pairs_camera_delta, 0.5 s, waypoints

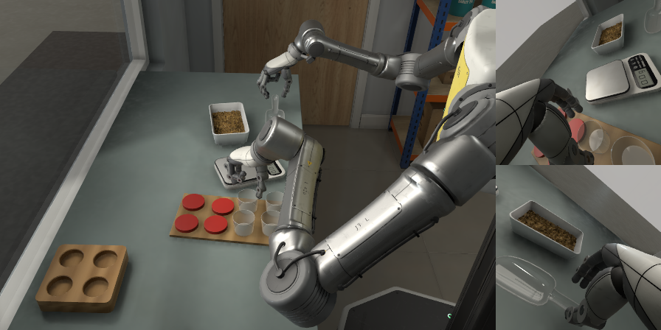R 93 -242 1608, 0 79 61, -100 -3 4, 40, tips 14 23 134, 26 79 135, 7 79 135, -11 44 71. L 2 51 1203, 0 79 61, 72 43 -55, 65, tips 12 -10 134, 26 -92 135, 6 -92 135, -11 -43 72. Base. Camera 863, 0 -79 -61

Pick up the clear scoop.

R: position x=+0 y=+33 z=+25 rotation rx=+0.1 ry=-0.4 rz=-0.2 grip=+1 thumb thumb_x=+0 thumb_y=+0 thumb_z=+0 index index_x=+0 index_y=+0 index_z=+0 middle middle_x=+0 middle_y=-1 middle_z=+0 ring ring_x=+0 ring_y=+0 ring_z=+0 | L: position x=+0 y=+0 z=+0 grip=-1 thumb thumb_x=+0 thumb_y=+0 thumb_z=+0 index index_x=+0 index_y=+0 index_z=+0 middle middle_x=+0 middle_y=+0 middle_z=+0 ring ring_x=+1 ring_y=+0 ring_z=+0 | base forward=+0 left=+0 turn_left=+0.0
